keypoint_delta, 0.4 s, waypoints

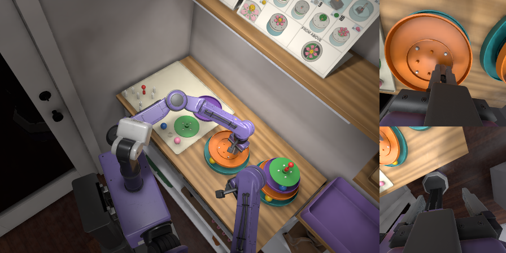R 255 1001 315, 0 100 0, 43 0 -90, 94. L 339 1267 662, 0 100 0, 65 0 -76, 15. Base. Camera 1367, 7 84 53, 100 -8 0

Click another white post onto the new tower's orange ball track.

R500500500 L500517500490499511509499489
